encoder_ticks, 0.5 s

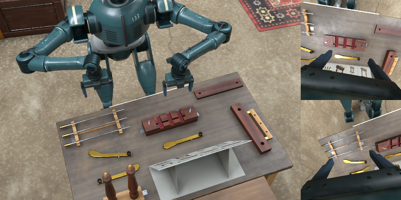R joints 98 49 -84 120 -79 98 -109, 378 -176 273, 0 0 -100, 0 100 0, 110. L joints 93 45 -83 106 95 -98 61, 443 186 252, 0 0 -100, 0 100 0, 110. Torso joints 327. Base. Camera 1508 -154 1750, -57 11 -82, 22 97 -2
3168,2609,1092,3409,1150,3163,813,110,3106,2565,1103,3253,3123,933,2742,110,327,0,0,2048

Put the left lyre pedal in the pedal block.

3169,2611,1093,3413,1150,3163,813,110,3107,2564,1103,3255,3124,932,2744,110,327,68,63,2100
